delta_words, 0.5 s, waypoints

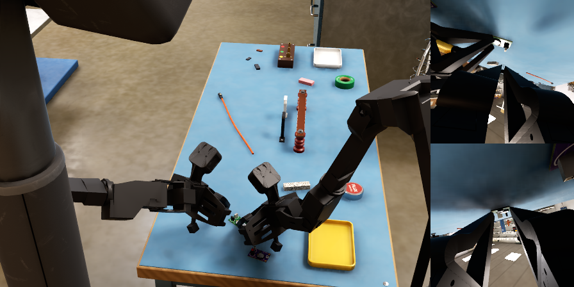R 49 781 875, -57 57 59, -72 0 -69, 24. L 10 739 882, 61 56 55, -68 2 74, 4. Camera 1595, -1 56 83, 100 2 0

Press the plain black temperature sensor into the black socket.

R right 0 tipaway 0 close 4 L right 6 down 12 away 4 tipaway 1 tipright 1 close 2
